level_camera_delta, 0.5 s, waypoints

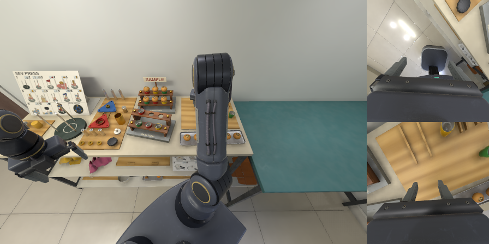R 104 564 606, 8 98 20, 95 -1 -33, 52. L -406 437 163, 0 100 0, 75 0 66, 110. Base. Head -41 50. Camera 687, 0 77 64, 100 0 0

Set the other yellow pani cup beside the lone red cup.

R618536625492488504500 L500500500 B500500500
